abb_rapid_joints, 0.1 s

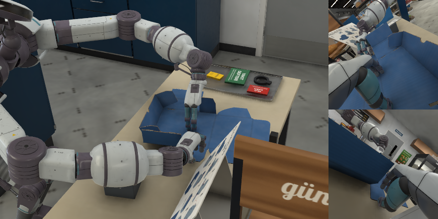R joints 119 43 -93 67 154 -48 -81, 928 -161 30, 16 46 -87, 27 83 49, 27, tips 22 36 152, 30 83 154, 5 84 154. L joints 125 31 -93 69 121 -63 -58, 881 67 22, 0 -1 -100, -6 100 -1, 90, tips 21 0 153, 30 -111 154, 6 -111 154. Torso joints 278. Base. Camera 1119 -1366 1084, -20 80 -57, 98 21 -4
T_ROB_R: MoveAbsJ [119.2,42.8,-93.0,66.6,154.3,-47.6,-80.7], vmax, fine, tool0;
T_ROB_R: g_MoveTo 27.2;
T_ROB_R: Set_thumb [21.9,35.8,152.1];
T_ROB_R: Set_index [30.3,83.3,154.2];
T_ROB_R: Set_middle [5.3,83.6,154.3];
T_ROB_L: MoveAbsJ [124.9,31.0,-93.4,68.6,121.5,-62.9,-57.6], vmax, fine, tool0;
T_ROB_L: g_MoveTo 90.4;
T_ROB_L: Set_thumb [20.9,-0.3,152.9];
T_ROB_L: Set_index [29.8,-111.5,154.5];
T_ROB_L: Set_middle [5.8,-110.8,153.6];
Set_torso [278.0];
Set_base [0.0,0.0,0.0];

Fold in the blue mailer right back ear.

T_ROB_R: MoveAbsJ [117.7,42.1,-91.6,65.4,153.2,-48.1,-80.6], vmax, fine, tool0;
T_ROB_R: g_MoveTo 31.2;
T_ROB_R: Set_thumb [21.6,32.5,152.9];
T_ROB_R: Set_middle [5.4,83.8,153.6];
T_ROB_L: MoveAbsJ [123.8,30.2,-94.0,67.4,121.1,-62.8,-58.3], vmax, fine, tool0;
T_ROB_L: g_MoveTo 88.8;
T_ROB_L: Set_thumb [21.4,-3.4,153.3];
T_ROB_L: Set_index [29.7,-112.9,154.5];
T_ROB_L: Set_middle [5.5,-112.7,154.8];
Set_base [-0.2,0.1,0.0];
